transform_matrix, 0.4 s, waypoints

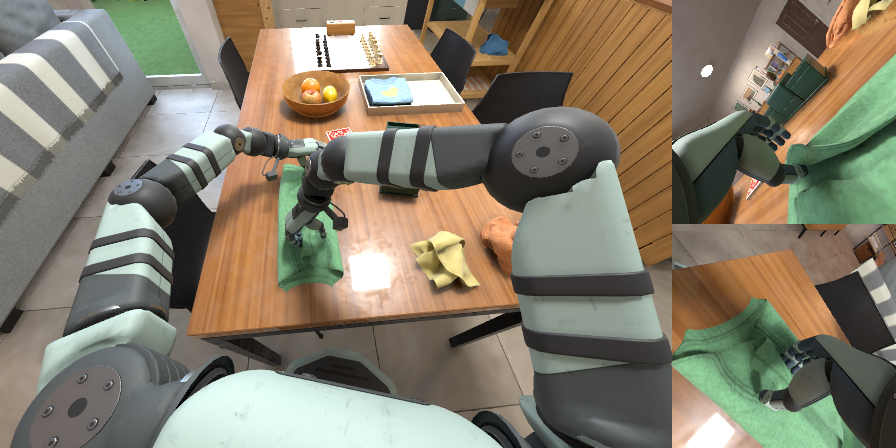R 406 123 784, 9 -27 -96, -32 90 -28, 44, tips 13 11 104, 18 68 105, 3 68 105, -11 68 102. L 659 156 781, 24 -41 -88, -36 81 -47, 40, tips 13 -13 104, 18 -66 105, 3 -66 105, -11 -66 102. Base. Head 10 55. Camera 126 15 1271, 56 10 -82, 17 -98 0
right matrix: -0.943 -0.322 0.085 0.406 -0.333 0.904 -0.267 0.123 0.009 -0.280 -0.960 0.784; gripper: 0.044; thumb: 0.013 0.011 0.104; index: 0.018 0.068 0.105; middle: 0.003 0.068 0.105; ring: -0.011 0.068 0.102
left matrix: -0.901 -0.364 0.236 0.659 -0.431 0.806 -0.405 0.156 -0.043 -0.467 -0.883 0.781; gripper: 0.040; thumb: 0.013 -0.013 0.104; index: 0.018 -0.066 0.105; middle: 0.003 -0.066 0.105; ring: -0.011 -0.066 0.102
base: 0.000 0.000 0.000
head: 0.175 0.961

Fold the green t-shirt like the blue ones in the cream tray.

right matrix: -0.953 -0.299 0.055 0.395 -0.304 0.935 -0.182 0.156 0.003 -0.190 -0.982 0.794; middle: 0.003 0.067 0.105; ring: -0.010 0.068 0.103
left matrix: -0.883 -0.454 0.119 0.649 -0.468 0.873 -0.139 0.190 -0.040 -0.179 -0.983 0.787; index: 0.018 -0.067 0.105; middle: 0.004 -0.067 0.104
